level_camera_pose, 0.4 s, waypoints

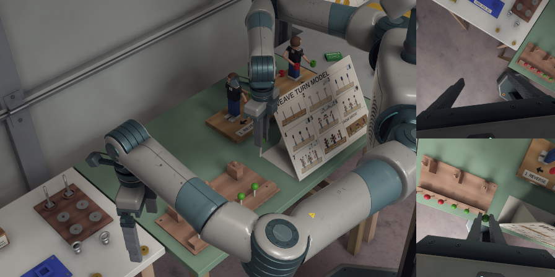R 106 1168 1354, 0 100 0, 56 0 83, 20. L -186 978 841, 0 100 0, 17 0 99, 128. Base. Camera 1357, -3 65 76, 100 5 0
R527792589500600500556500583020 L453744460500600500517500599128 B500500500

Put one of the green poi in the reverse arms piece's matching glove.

R518781630501600499535500594012 L454744461500600500517500599128
